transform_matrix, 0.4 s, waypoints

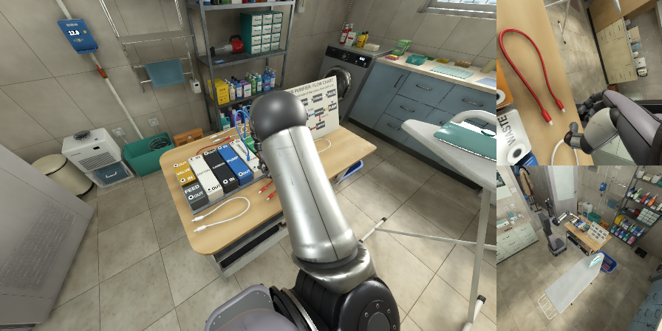R 449 -291 864, 5 29 -96, -94 -32 -15, 10, tips 15 24 90, 15 56 92, 5 36 63, -8 34 56. Base. Head -28 48. Camera 121 -39 1374, 59 -32 -74, -47 -88 0
matrix: 0.350 -0.936 0.051 0.449 -0.902 -0.321 0.288 -0.291 -0.253 -0.146 -0.956 0.864; gripper: 0.010; thumb: 0.015 0.024 0.090; index: 0.015 0.056 0.092; middle: 0.005 0.036 0.063; ring: -0.008 0.034 0.056
base: 0.000 0.000 0.000
head: -0.494 0.836

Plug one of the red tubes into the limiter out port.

matrix: 0.311 -0.948 0.064 0.439 -0.909 -0.277 0.310 -0.281 -0.277 -0.155 -0.948 0.793; thumb: 0.015 0.023 0.091; middle: 0.005 0.036 0.062
head: -0.492 0.836
